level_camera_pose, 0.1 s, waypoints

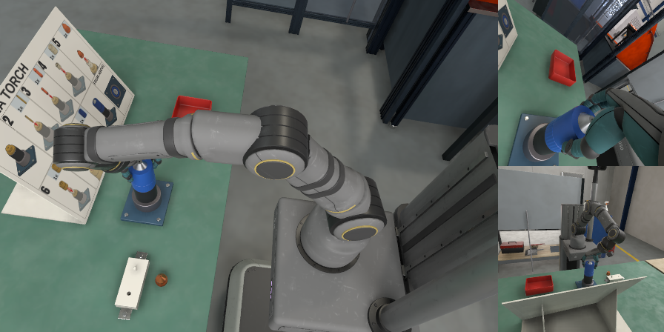R -151 672 431, 0 100 0, 67 0 74, 44, tips 11 11 104, 19 68 105, 3 68 105. Base. Camera 815, 10 82 56, 99 -12 0
R462668358500600500567500574044t500500500i500500500m500500500 B500500500

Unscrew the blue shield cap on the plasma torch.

R463668358500600500551500586029t502530492i498480496m501488497
